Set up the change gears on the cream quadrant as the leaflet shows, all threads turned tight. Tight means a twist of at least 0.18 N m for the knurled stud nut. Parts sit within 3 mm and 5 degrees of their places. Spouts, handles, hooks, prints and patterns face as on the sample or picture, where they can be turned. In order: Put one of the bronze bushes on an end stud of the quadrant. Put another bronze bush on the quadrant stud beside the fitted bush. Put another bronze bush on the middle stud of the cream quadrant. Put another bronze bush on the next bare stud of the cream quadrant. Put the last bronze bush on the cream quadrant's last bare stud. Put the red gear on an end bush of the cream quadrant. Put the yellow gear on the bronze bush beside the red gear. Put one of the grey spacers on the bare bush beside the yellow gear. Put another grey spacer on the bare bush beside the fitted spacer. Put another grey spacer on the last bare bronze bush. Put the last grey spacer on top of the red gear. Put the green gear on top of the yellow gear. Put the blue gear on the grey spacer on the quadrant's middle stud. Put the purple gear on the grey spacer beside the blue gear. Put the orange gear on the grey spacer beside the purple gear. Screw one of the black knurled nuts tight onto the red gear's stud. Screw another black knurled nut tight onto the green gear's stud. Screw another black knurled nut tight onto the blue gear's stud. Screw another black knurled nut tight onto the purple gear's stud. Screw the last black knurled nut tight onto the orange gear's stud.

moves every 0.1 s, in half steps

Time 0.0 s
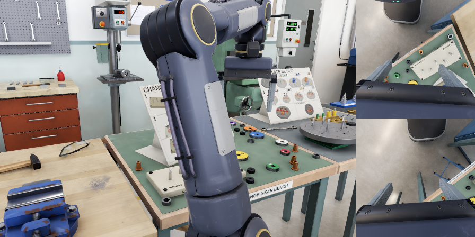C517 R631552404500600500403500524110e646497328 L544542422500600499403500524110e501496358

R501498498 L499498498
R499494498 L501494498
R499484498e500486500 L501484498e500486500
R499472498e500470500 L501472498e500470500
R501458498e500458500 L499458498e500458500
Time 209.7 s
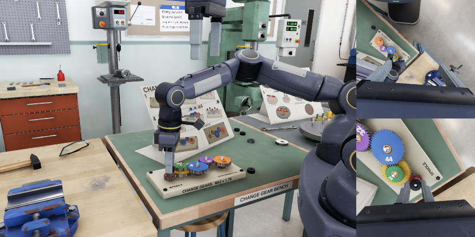C517 R495595441500600500487500401025e559520485 L516508401501600500458500409110e572462347

R504498501500608500500
R504498501500610500500
R504498501500612500500e499488489
R502498499500612500500
R502498499500610500500
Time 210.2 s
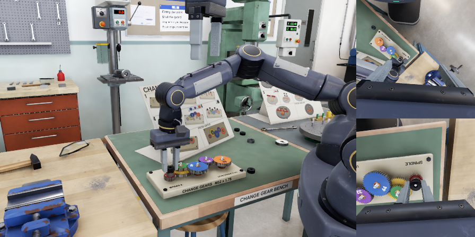C517 R496595441500600500406500466025e559516483 L516508401501600500458500409110e572463347

R502498499500610500500e499488487
R502498501500610500500
R502498501500606500510
R502498501500594500506e499490489
R502498501500572500509
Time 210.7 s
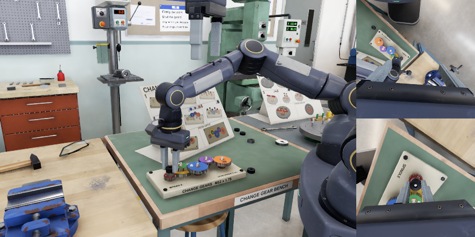C517 R496595441500600500415500553025e560512479 L516508401501600500458500409110e572463347

R502498501500542500500
hold
hold
R504498501500494500500
R502498501500472500500
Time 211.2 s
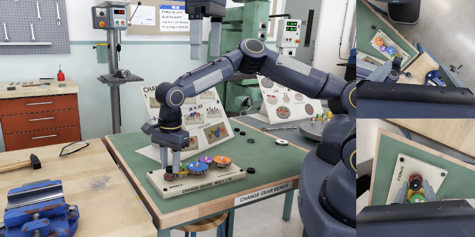C517 R496595441500600500420500561034e560512479 L516508401501600500458500409110e572462347

R502498501500446500500
R502500499500420500500e497518510
R504500499500400500500
R504500501500394500500
R501498502500390500500e497518512
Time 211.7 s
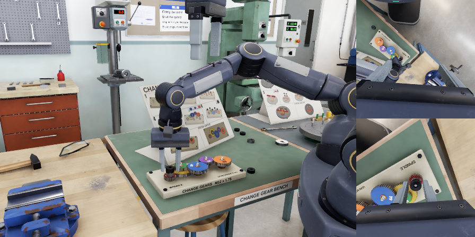C517 R496595441500600500401500485034e560515481 L516508401501600500458500409110e571463347

R502498501500388500500
R502498501500388500500e497522512
R504498499500390500500
R502498501500390500500
R502498501500392500500e498516508
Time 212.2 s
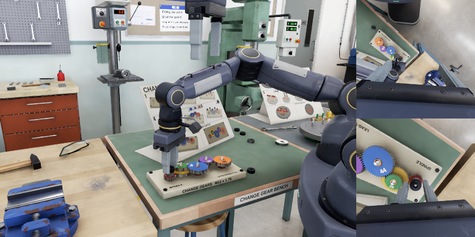C517 R495595441500600500460500408034e559519484 L516508401501600500458500409110e571463347

R502500501500390500500
R502500501500390500500
R502498501500390500500e496518505
R502498501500390500500
R504498501500390500500
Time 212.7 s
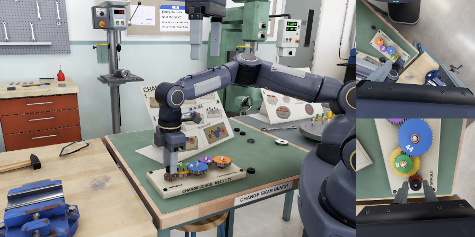C517 R495595441500600500555500417034e559523486 L516508401501600500458500409110e572462347

R502498499500392500500e499514504
R502500499500392500500
R502500501500388500500
R502498501500388500500e499516504
R502498501500390500500
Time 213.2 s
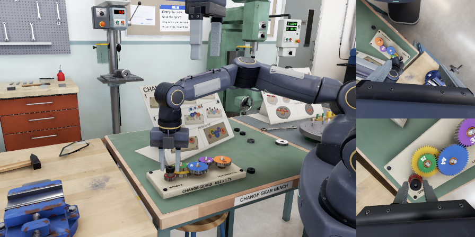C517 R496595441501600500600499501034e558526487 L516508401501600500458500409110e572462347

R504500501500392500500
R502498501499390502500e499510504
R502498501500390500500
R502498501500390500500
R502498499500388500500e499512502
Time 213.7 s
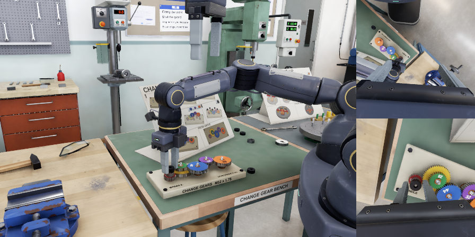C517 R495595441500600500554500584034e558528487 L516508401501600500458500409110e572462347

R502498501500390500500
R504500501500392500466
R502498501500408500500e499512502
R502498501500430500500
R502498501500462500500
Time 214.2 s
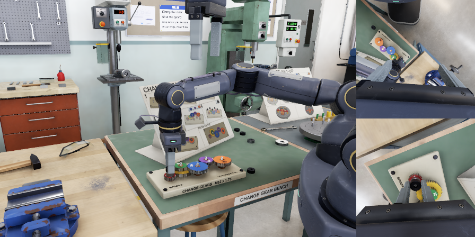C517 R496595441500600500477500597025e558531488 L516508401501600500458500409110e572463347

R502498499499486502500
hold
R502498501500500500500
hold
hold
